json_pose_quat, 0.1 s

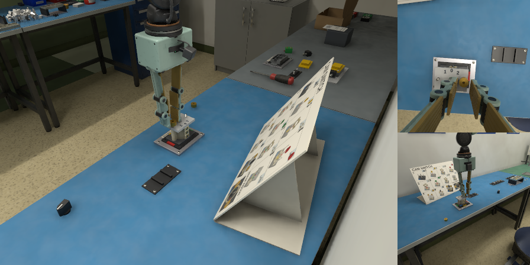R 694 402 102, 0 0 -100, -55 -83 0, 29. Base. Camera 865 -277 553, -10 80 -59, 99 12 -1
{"arm": {"position": [0.694, 0.402, 0.102], "rotation": [0.002, 0.957, -0.289, 0.000], "gripper": 0.029}, "base": [0.000, 0.000, 0.000]}

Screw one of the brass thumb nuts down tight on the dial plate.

{"arm": {"rotation": [-0.001, 0.956, -0.292, -0.001], "gripper": 0.035}}
